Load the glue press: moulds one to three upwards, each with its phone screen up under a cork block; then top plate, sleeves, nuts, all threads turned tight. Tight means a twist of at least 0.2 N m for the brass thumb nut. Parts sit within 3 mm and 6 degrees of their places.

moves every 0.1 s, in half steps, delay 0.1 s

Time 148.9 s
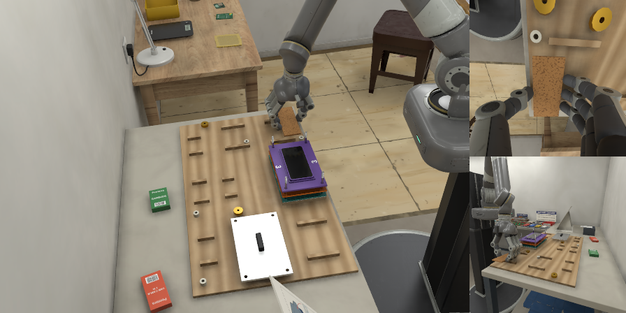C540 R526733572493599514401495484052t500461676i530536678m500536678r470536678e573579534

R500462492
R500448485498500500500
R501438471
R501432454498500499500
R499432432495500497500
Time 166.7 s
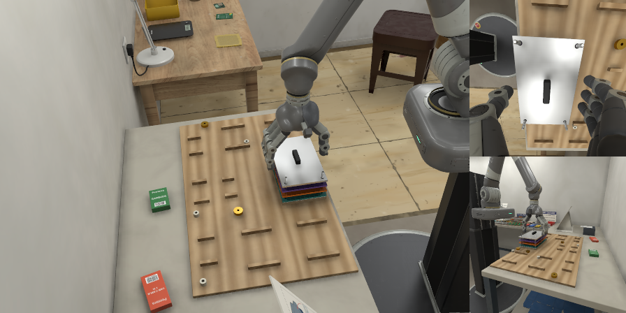C540 R526713505498600500401498486133t500420676i530577678m500577678r470576679e587566507

R500462500
R500476500
hold
R498502500
R498508500
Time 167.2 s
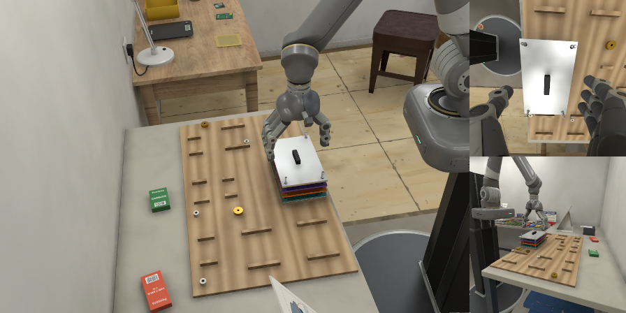C540 R527706505498600500401498486133t500420676i530577678m500577678r470576679e594564507

hold
hold
hold
Ri500503499m500501500r500503499
Rt500496501i500512497m500504501r500513497
Rt500491501i500533489m500509501r500533489
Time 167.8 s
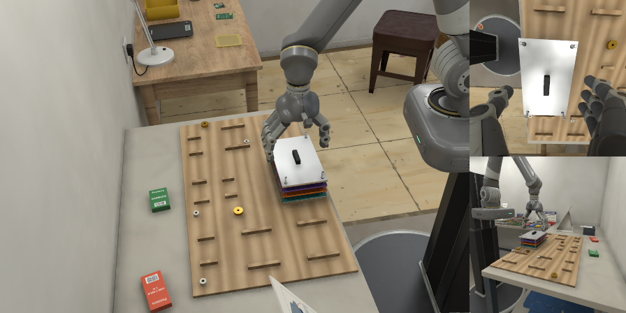C540 R526707505499600500401499486134t500421676i530578678m500577678r470578678e593564507

Rt500491501i500535486m500511500r500535486
Ri500533482m500508500r500532483
Rt500494499r500519488
Rt500496499i500510492m500501500r500510492
hold
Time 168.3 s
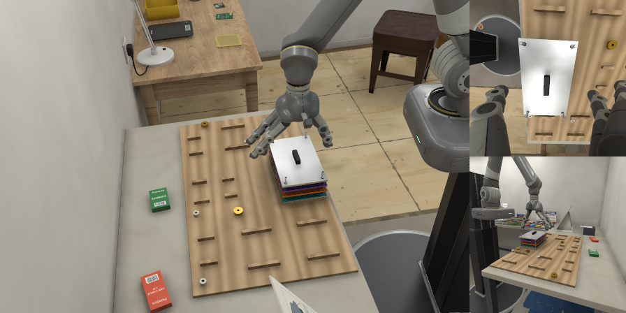C540 R526707505499600500401499486152t500409676i530622659m500590678r470623658e593564507

hold
R498498499t500509500m500492500
R493494496t500512500m500489500
R488494493500498500500t500511499m500489499
R482496492t500509499m500490499
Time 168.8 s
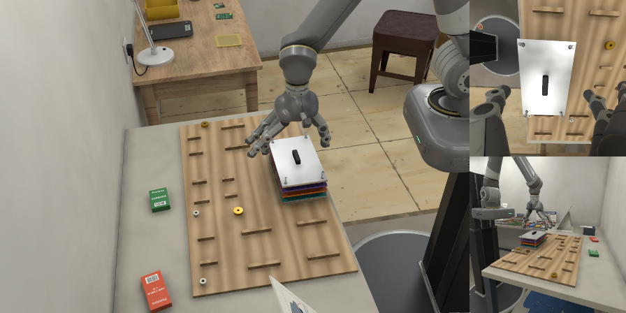C540 R525706504498600500401498486140t500417676i530624657m500580679r470622660e593564507

R475498490500498500500t500508500m500489500
R469498485500498500500t500507500m500488500
R465498482500496500500t500507500m500488500
R458500480t500507500m500489500
R449502478500496500500t500507500m500488500
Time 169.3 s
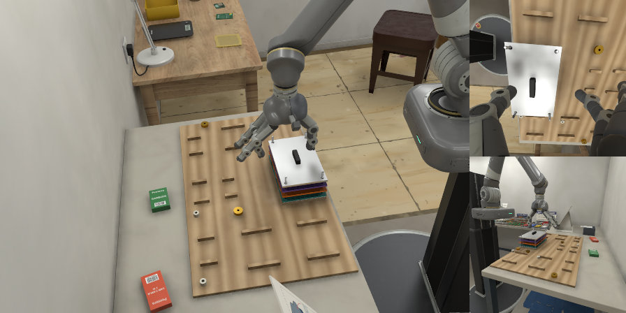C540 R517706500499600500402499483112t500428676i530624657m500563678r470621660e588566506

R447506476500496500500t500508500m500488500
R442506475499496502500t500509500m500488500
R442506473499496502500t500509499m500488493
R441508472500494500500t500509500m500488488
R439510472500494500500t500509500m500487484
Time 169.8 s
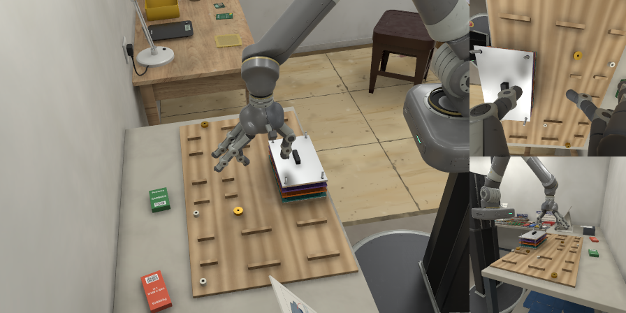C540 R501707493499600500402499479081t500439676i530624657m500543674r470621660e577572504

R439512472500496502500t500510500m500489488
R442512473499496502500t500510498m500490493
R442512473499494502500t500511491m500491498
R439514472500494502500t500512487m500495500
R441516472500496502500t500512484m500495500
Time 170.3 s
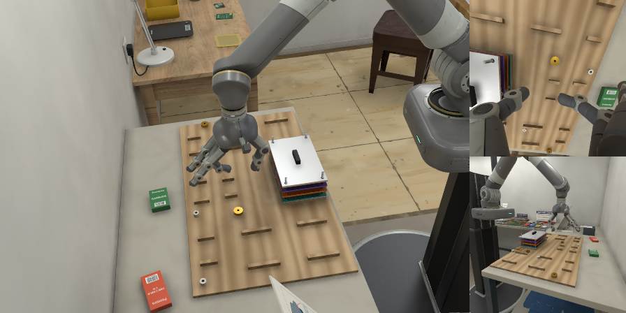C540 R485711486499600500403499474049t500455671i530624657m500527660r470622660e564581501

R442518473499496502500t500511489
R442518475499494502500t500509494
R444520475t500507498
R446524474500496500500t500506500
R449524476500496500500t500506501
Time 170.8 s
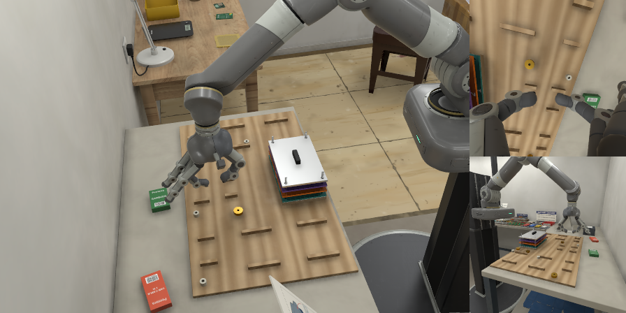C540 R469716478499600500405499470030t500470657i530624657m500523660r470621660e553594497

R456526480499496502500t500504500i500499501m500497499r500503498
R463526483t500502500i500500501m500500501r500503497
R470524487500498502500t500502499i500499501m500495498r500502498
R477524489500498502500t500501500i500501500m500501500r500502498
R483524492
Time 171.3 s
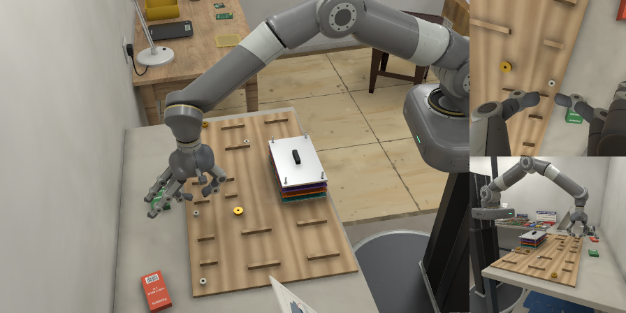C540 R458723473499600500406499467023t500475657i530624658m500520659r470624658e544607494

R491522496t500500501i500504497m500503501
R496518499500498500500i500503497
R498514499i500501499
R498510500
R500508500
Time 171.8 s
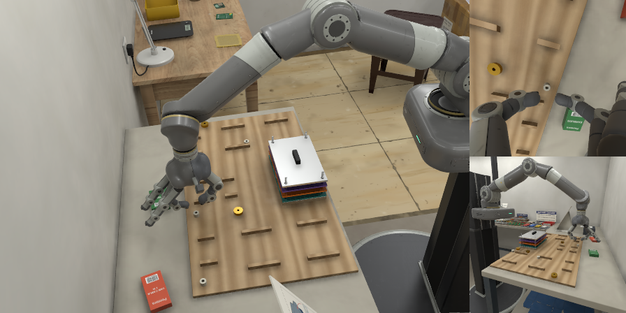C540 R456728472499600500406499466025t500475658i530625656m500523660r470625657e541612493

R500508500
R500506500
hold
hold
hold
hold
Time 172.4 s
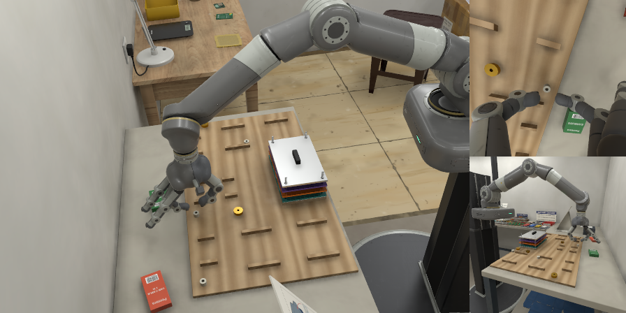C540 R456730472498600500406498466025t500475658i530625657m500523660r470625657e541613493

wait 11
R500510500
R500520500
R500526500
R500526500
R502522500
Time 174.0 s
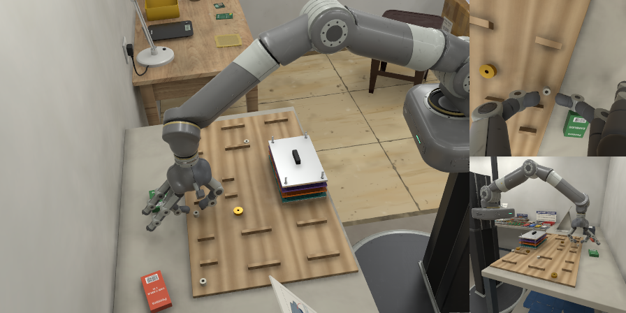C540 R455734472498600500406498466025t500475658i530625657m500523660r470625657e540615492

R500518500
R500512500
R500508502t500505500m500496500
R500506502m500495500
R502506500t500505500
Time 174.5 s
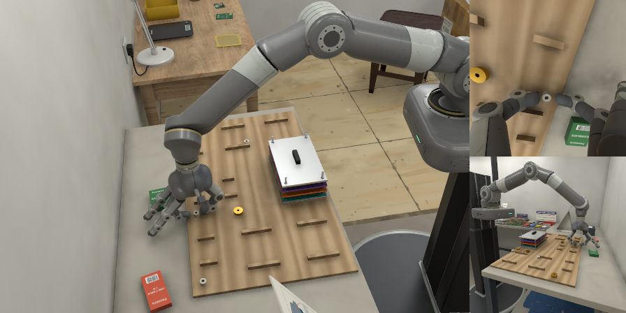C540 R456738472498600500406498466024t500475658i530625657m500522660r470625657e539618492

Rt500504500m500495500
Rm500495500
R500502500t500503500m500495500
Rt500499499m500499499
Rt500501499i500497503m500497498r500496504
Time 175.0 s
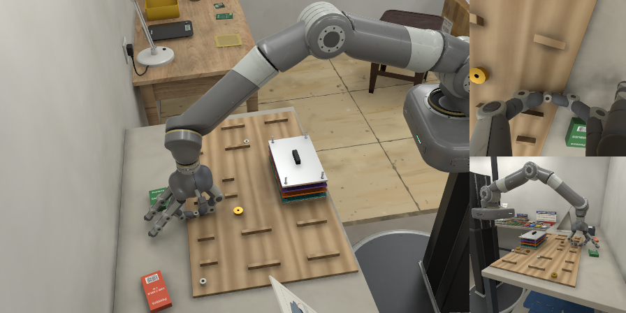C540 R456739472498600500406498466012t500481658i530625657m500516660r470625657e539618492

Rt500502498i500493506m500495497r500493506
Ri500493506m500496498r500493506
Rt500503499i500492506m500495498r500492506
Ri500492506r500492506
Ri500492506r500492506
